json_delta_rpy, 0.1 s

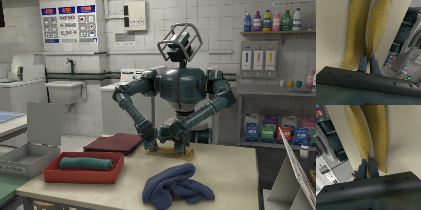R 401 -64 853, -67 2 -74, 74 -1 -67, 10. L 398 89 852, -68 0 -73, -73 -1 68, 10. Base. Camera 1731 385 1397, -93 -30 -22, -30 95 -2

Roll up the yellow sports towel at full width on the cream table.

{"right": {"grip": 0.05}, "left": {"position": {"x": -1.1, "y": -0.1, "z": 1.1}, "rotation": {"roll": 0.0, "pitch": -0.5, "yaw": 0.0}, "grip": 0.22}}
